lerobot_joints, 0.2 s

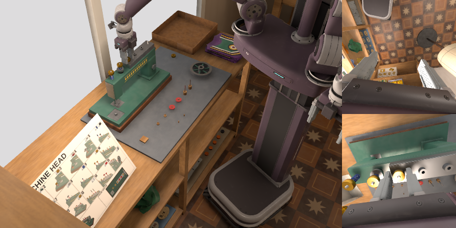R joints 36 52 17 62 0 48 -145, 480 -491 256, 1 -1 -100, -94 -34 0, 33. L joints 36 -16 41 103 0 52 -36, 294 359 432, 0 0 -100, 0 100 0, 94. Torso joints 939. Base. Camera 1072 623 1230, -41 -55 -73, -80 60 -1
{"right_j1.pos": 35.7, "right_j2.pos": 52.4, "right_j3.pos": 16.7, "right_j4.pos": 62.1, "right_j5.pos": -0.4, "right_j6.pos": 48.0, "right_j7.pos": -145.5, "right_grip.pos": 36, "left_j1.pos": 36.3, "left_j2.pos": -16.2, "left_j3.pos": 40.9, "left_j4.pos": 103.1, "left_j5.pos": 0.0, "left_j6.pos": 52.2, "left_j7.pos": -36.3, "left_grip.pos": 100, "t1.pos": 938.5, "forward.pos": 0.0, "left.pos": 0.0, "turn_left.pos": 0.0}

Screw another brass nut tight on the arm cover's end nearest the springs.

{"right_j1.pos": 35.7, "right_j2.pos": 52.3, "right_j3.pos": 16.7, "right_j4.pos": 62.1, "right_j5.pos": -0.4, "right_j6.pos": 48.0, "right_j7.pos": -145.4, "right_grip.pos": 11, "left_j1.pos": 36.3, "left_j2.pos": -16.2, "left_j3.pos": 40.9, "left_j4.pos": 103.1, "left_j5.pos": 0.0, "left_j6.pos": 52.2, "left_j7.pos": -36.3, "left_grip.pos": 100, "t1.pos": 938.5, "forward.pos": 0.1, "left.pos": 0.0, "turn_left.pos": 0.0}
